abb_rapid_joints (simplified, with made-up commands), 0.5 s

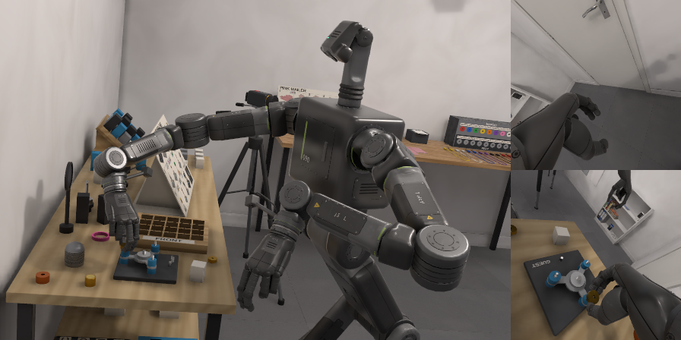R joints 75 24 -87 54 118 -69 -81, 540 -100 67, 0 0 -100, -20 98 0, 19, tips 14 29 124, 24 62 125, 7 64 125, -9 40 63, -21 39 57. L joints 33 69 -46 137 32 -98 92, 359 323 133, 0 0 -100, -81 -59 0, 45, tips 15 -17 124, 24 -77 126, 7 -76 126, -10 -40 66, -22 -39 60. Torso joints 332. Base. Camera 832 1214 690, -42 -87 -27, -91 40 14
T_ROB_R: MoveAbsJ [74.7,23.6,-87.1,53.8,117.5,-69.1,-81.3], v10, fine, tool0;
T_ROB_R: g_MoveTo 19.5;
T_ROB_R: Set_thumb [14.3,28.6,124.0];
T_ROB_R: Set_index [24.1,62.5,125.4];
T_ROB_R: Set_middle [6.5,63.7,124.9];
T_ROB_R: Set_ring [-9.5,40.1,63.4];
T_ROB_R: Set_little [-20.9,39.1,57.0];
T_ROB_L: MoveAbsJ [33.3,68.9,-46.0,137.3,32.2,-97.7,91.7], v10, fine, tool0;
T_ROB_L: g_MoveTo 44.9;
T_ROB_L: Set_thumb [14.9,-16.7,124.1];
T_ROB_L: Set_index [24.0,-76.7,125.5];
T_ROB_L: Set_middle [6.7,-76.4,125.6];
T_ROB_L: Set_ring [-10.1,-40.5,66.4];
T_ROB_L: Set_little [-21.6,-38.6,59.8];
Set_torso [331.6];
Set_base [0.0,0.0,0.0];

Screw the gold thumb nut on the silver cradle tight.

T_ROB_R: MoveAbsJ [81.4,35.1,-102.1,80.8,96.4,-35.5,-18.6], v300, fine, tool0;
T_ROB_R: g_MoveTo 3.7;
T_ROB_R: Set_thumb [17.4,45.0,119.7];
T_ROB_R: Set_index [22.5,53.0,122.6];
T_ROB_R: Set_middle [5.7,55.1,122.2];
T_ROB_R: Set_ring [-9.5,40.0,59.2];
T_ROB_R: Set_little [-20.8,40.0,53.0];
T_ROB_L: MoveAbsJ [33.4,69.0,-45.9,137.3,32.5,-97.9,91.6], v10, fine, tool0;
T_ROB_L: g_MoveTo 45.1;
T_ROB_L: Set_thumb [15.0,-16.8,124.1];
T_ROB_L: Set_index [24.0,-76.2,124.8];
T_ROB_L: Set_middle [6.7,-76.4,125.0];
T_ROB_L: Set_ring [-10.2,-40.6,66.5];
T_ROB_L: Set_little [-21.3,-38.6,59.8];
Set_torso [330.4];
